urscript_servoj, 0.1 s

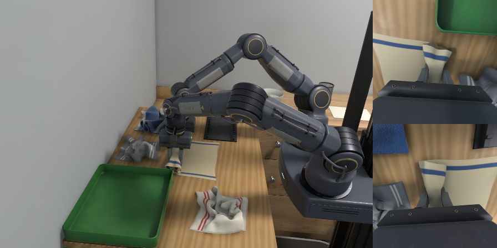R joints -22 58 -8 70 -14 59 -64, 573 -50 16, 0 0 -100, -100 1 0, 27. L joints 1 60 30 71 -49 69 -49, 574 73 16, 0 0 -100, 100 -1 0, 27. Torso joints 484. Base. Camera 418 1105 706, 10 -88 -46, -99 -13 2
servoj([-0.3818, 1.0123, -0.1475, 1.2163, -0.2482, 1.0333, -1.1249]) # right
rq_move(192) # right
servoj([0.0210, 1.0450, 0.5220, 1.2387, -0.8525, 1.2083, -0.8618]) # left
rq_move(192) # left
set_torso([0.484])
set_base([0.000, 0.000, 0.0000])

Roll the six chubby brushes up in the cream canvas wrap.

servoj([-0.3819, 1.0119, -0.1481, 1.2160, -0.2486, 1.0346, -1.1244]) # right
rq_move(198) # right
servoj([0.0212, 1.0451, 0.5218, 1.2390, -0.8530, 1.2075, -0.8617]) # left
rq_move(197) # left
set_base([0.000, 0.000, 0.0001])
